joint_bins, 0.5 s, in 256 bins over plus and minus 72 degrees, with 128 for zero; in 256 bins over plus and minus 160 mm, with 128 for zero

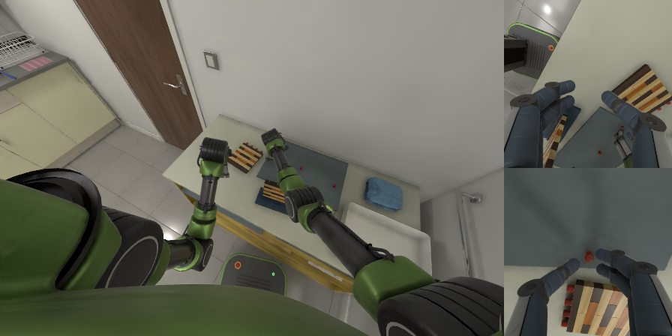R joints -25 40 47 -25 -55 -139, 706 31 45, 0 0 -100, -99 13 0, 21, tips 0 -20 146, 12 19 147, -12 18 147. L joints -3 2 131 -11 -94 -167, 480 221 190, 0 0 -100, 97 26 0, 35, tips 0 27 145, 12 -25 146, -12 -25 147. Torso joints 712. Base. Camera 103 16 835, 53 11 -84, 21 -98 0

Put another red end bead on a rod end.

128 129 122 126 133 131 0 128 135 128 128 121 128 128 121 128 128 128 128 128 128 128 71 128 128 128 128 128 128 128 128 128 128 128 128 128
